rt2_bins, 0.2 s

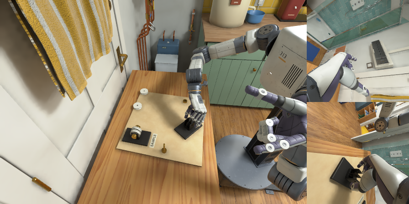R 517 -6 65, 46 19 -87, -39 92 0, 36, tips 15 11 124, 15 81 125, 6 44 73, -10 41 63, -21 39 58. L 564 311 481, 95 -26 17, -31 -90 32, 72, tips 15 12 123, 15 -105 124, 6 -43 74, -10 -40 66, -21 -39 59. Camera 779 467 730, -11 -69 -71, -98 20 -4

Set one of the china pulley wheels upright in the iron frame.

0 128 128 128 128 128 128 161 128 128 128 128 128 128 128 128 129 128 127 130 128 128 129 128 128 128 128 128 128 64 128 128 128 128 128 128 128 128 128 128 128 128 128 128 128
